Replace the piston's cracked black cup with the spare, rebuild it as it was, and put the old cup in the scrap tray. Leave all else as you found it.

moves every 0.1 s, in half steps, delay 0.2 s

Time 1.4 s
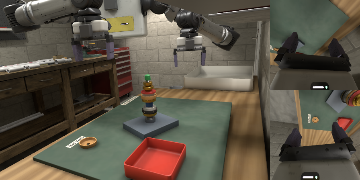C514 R470513401500600500599500484094e397472444 L555530448500600500599500484094e614507500

B563469582
B559467580
B553465575
B546465569
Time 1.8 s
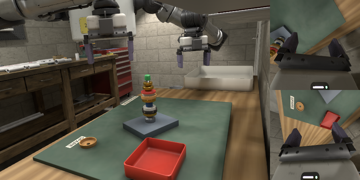C514 R486513377500600500600500508094e406472401 L558530443500600500600500508094e603507508

B539468562
B532471554
B525475545
B518481534
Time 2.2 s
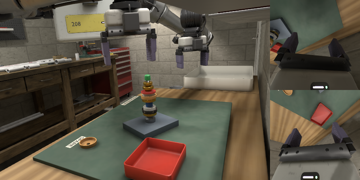C514 R500513363500600500596500529094e418472366 L556530443500600500596500529094e584507516

B512487523
B506493512
hold
hold
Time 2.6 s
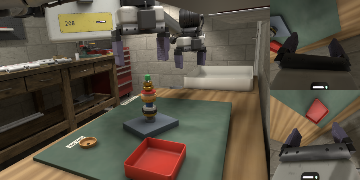C514 R505513360500600500593500536094e423472356 L554530443500600500593500536094e578507518

hold
hold
hold
hold
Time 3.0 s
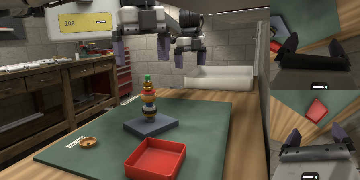C514 R505513360500600500593500536094e423472356 L554530444500600500593500536094e578507518

L502500493497500499500
L503500484490502497500
L506498475485502495500
L509496465480504492500e502498495
L512494451473504491500e505496492
